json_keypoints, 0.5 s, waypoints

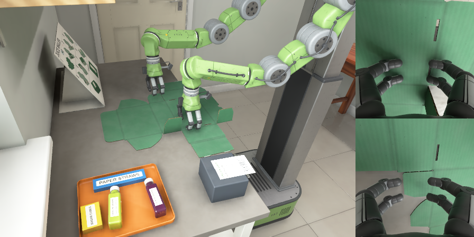R 623 -151 880, -1 17 -99, -3 98 17, 48, tips 18 -32 131, 18 32 131, -18 32 131, -18 -32 131. L 545 91 860, 1 0 -100, -4 100 0, 47, tips 19 33 130, 18 -31 129, -18 -31 130, -18 33 130. Base. Camera 875 870 1506, -27 -76 -59, -95 32 3
{"right": {"points": [624.3, -171.9, 998.0, 624.0, -185.0, 873.9, 621.9, -117.8, 885.6], "thumb": [18.3, -31.9, 130.7], "index": [18.4, 32.3, 130.6], "middle": [-18.4, 31.6, 130.6], "ring": [-18.4, -32.1, 130.7]}, "left": {"points": [544.1, 91.3, 979.7, 544.1, 125.0, 859.6, 546.5, 57.5, 859.7], "thumb": [18.6, 32.9, 129.9], "index": [18.4, -30.6, 129.4], "middle": [-18.4, -31.0, 129.7], "ring": [-18.4, 32.6, 130.2]}, "base": [0.0, 0.0, 0.000]}

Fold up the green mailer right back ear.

{"right": {"points": [628.7, -175.0, 997.3, 628.9, -187.8, 873.2, 626.7, -120.9, 884.9], "thumb": [18.0, -32.2, 131.1], "index": [18.4, 32.5, 130.9], "middle": [-18.4, 31.5, 131.2], "ring": [-18.4, -32.2, 130.5]}, "left": {"points": [544.2, 92.2, 968.3, 543.2, 126.9, 848.3, 545.6, 57.6, 848.3], "thumb": [17.6, 30.9, 133.0], "index": [18.4, -35.4, 133.1], "middle": [-18.4, -33.9, 132.8], "ring": [-18.4, 32.4, 131.7]}, "base": [0.1, -0.2, 0.000]}
